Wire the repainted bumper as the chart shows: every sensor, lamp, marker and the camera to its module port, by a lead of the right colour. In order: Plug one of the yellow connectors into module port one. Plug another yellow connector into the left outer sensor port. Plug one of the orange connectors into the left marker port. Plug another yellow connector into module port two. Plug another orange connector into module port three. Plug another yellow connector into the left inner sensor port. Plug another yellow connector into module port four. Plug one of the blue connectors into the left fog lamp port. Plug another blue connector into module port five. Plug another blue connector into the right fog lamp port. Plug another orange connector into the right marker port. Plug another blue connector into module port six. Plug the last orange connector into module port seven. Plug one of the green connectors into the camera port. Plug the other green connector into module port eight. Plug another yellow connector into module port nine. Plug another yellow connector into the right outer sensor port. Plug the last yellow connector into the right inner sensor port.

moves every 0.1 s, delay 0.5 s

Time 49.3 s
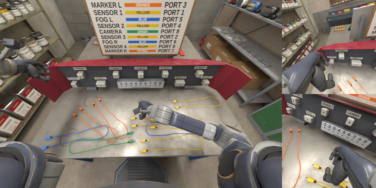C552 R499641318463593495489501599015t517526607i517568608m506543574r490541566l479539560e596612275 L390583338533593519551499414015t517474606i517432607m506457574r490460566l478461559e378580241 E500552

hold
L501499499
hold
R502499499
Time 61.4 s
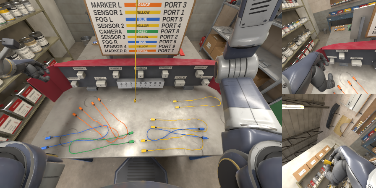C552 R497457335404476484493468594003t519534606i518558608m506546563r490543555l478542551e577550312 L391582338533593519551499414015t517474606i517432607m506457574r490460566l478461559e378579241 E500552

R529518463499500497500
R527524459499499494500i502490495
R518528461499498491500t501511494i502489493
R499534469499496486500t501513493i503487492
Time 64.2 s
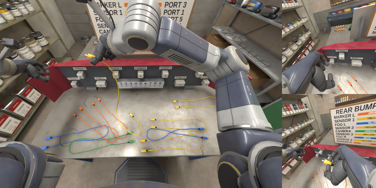C552 R459553326429570494494503600002t519534606i518557607m506546563r490543556l478542551e570549313 L391582338533593519551499414015t517474606i517432607m506457574r490460566l478461559e378579241 E500552

R509541505486527497500t502517491i504484490e480514502
R507545507486526501500t501515492i503485491e484523502
R504548509487526504500t501513493i503487492r499500499e490530502
R502552511488526507500t501508495i502491495m500500499e493533500
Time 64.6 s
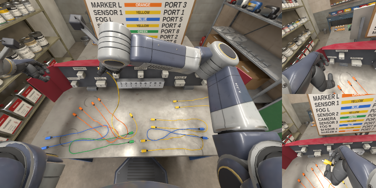C552 R462571329439579507533517593002t519534606i519557607m506546563r490543556l478542551e559546314 L391583338533593519551499414015t517474606i517432607m506457574r490460566l478461559e378579241 E500552

R500555512489525510500t501507496i502492496e496536499
R499556513490525512500t501509496i502491495e498539497
R498555512491525512500t501511494i502488493e498538495
R498550511493523511500t501513493i502486492m500500501e496551489
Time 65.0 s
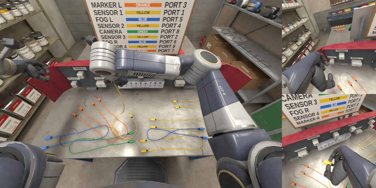C552 R466590333445582513566534567002t518534606i518557607m506546563r490543556l478542551e552552315 L391583338533593519551499414015t517474606i517432607m506457574r490460566l478461559e378579241 E500552

R498544511494521511500t501515492i502485491e491569478
R499539513495518509500t502517490i502483489e489563474
R501534516497514507500t503519489i504482488e491540479
R501525519499508504500e492522486
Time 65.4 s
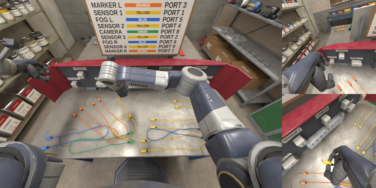C552 R465614339439576522579554531003t519534606i519558608m506546562r489543555l478542551e549568314 L391583338533593519551499414015t517474606i517432607m506457574r490460566l478461559e378579241 E500552

R501516520500503502500e491512491
R501510516500501501500e492505496
R501505511t502516491i504484490
R501502505t501514492i503486491
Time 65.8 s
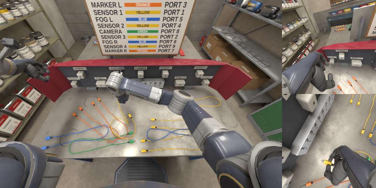C552 R464633346437570534575566502002t518534606i519557607m506546563r489543555l478542551e546592307 L391582338533593519551499414015t517474606i517432607m506457574r490460566l478461559e378579241 E500552

Rt501510495i502490495m500500499
Rt501508496i502492496
hold
hold
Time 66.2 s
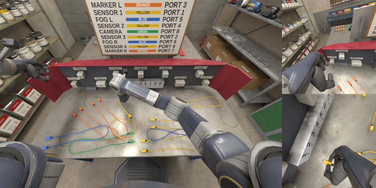C552 R464640353437569536573568498002t519534606i518557607m506546563r489543555l478542551e543599302 L391583338533593519551499414015t517474606i517432607m506457574r490460566l478461559e378579241 E500552

hold
hold
R501498500
hold
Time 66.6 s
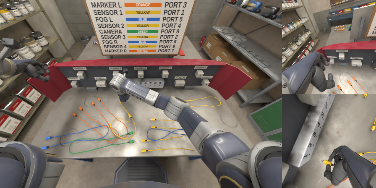C552 R463641355437569536573568498003t519534606i519558608m506546562r489543555l478542551e543599302 L391582338533593519551499414015t517474606i517432607m506457574r490460566l478461559e378579241 E500552

hold
R501499500
R501499506
R501500512499501500500
R502500517
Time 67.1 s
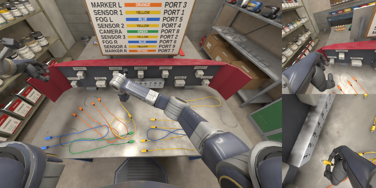C552 R464641355437569536573568498003t519534606i520558608m506546562r489543555l478542551e543599302 L391582338533593519551499414015t517474606i517432607m506457574r490460566l478461559e378579241 E500552

R502500518
R502499516
R501498512
R501499508
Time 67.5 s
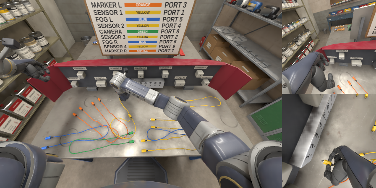C552 R464641357437569536573568498003t519534606i520558608m506546562r489543555l478542551e542598303 L391582338533593519551499414015t517474606i517432607m506457574r490460566l478461559e378579241 E500552

R501499507
R501499507
R500498506
R500498508t501510495i501489493m500500501
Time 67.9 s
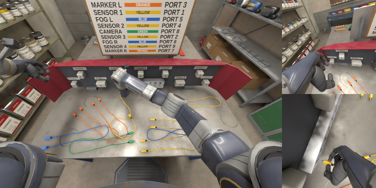C552 R464641364437569536573568496003t519534606i520558608m506546562r489543555l478542551e539595304 L391583338533593519551499414015t517474606i517432607m506457574r490460566l478461559e378579241 E500552

R500498510t502512494i501487492
R500497510t503514493i503486491
R500497510t504515492i501483489
R500496510t505516492i500481487
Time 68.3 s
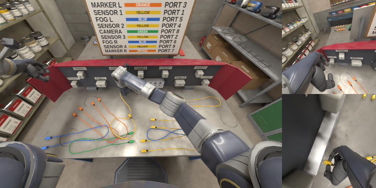C552 R464641368437569536573568496003t518534606i520558608m506546562r489543555l478542551e537593305 L391582338533593519551499414015t517474606i517432607m506457574r490460566l478461559e378579241 E500552

Rt505517491
R500497508t504517491
R501497508
R502497504
